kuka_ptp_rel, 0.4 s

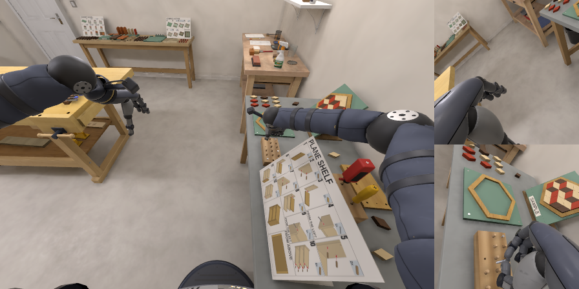R joints 90 30 -116 73 57 -64 98, 683 -259 131, 0 0 -100, 77 -63 0, 0, tips 18 35 106, 19 55 107, 6 44 72, -10 40 65, -21 39 59. L joints 102 63 -91 112 72 -71 47, 550 265 344, 0 0 -100, -100 10 0, 96, tips 15 12 123, 21 -104 125, 4 -106 125, -12 -107 121, -28 -104 102. Torso joints 783. Base. Head 0 47. Camera 130 0 674, 68 0 -73, 0 -100 0

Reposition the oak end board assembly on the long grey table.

R: PTP_REL {A1 10.10, A2 8.41, A3 0.54, A4 15.88, A5 2.12, A6 1.11, A7 -11.60}
L: PTP_REL {A1 0.18, A2 -0.10, A3 0.10, A4 -0.07, A5 0.18, A6 -0.23, A7 -0.05}
L: GRIP(95.5)
SET_torso({t1 -1.8})
